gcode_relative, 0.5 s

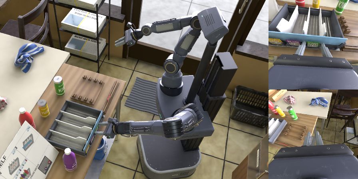R 416 -352 1078, 81 -12 -57, -15 -99 -1, 16. L 589 144 872, 74 -40 -54, -47 -88 2, 54. Base. Camera 656 1017 2383, -17 -59 -79, -98 18 8

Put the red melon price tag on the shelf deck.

T1 G91 G1 X0.3 Y0.1 Z-0.1
T2 G91 G1 X-10.6 Y-2.5 Z12.1 A0.0 B0.0 C0.0 S57.1
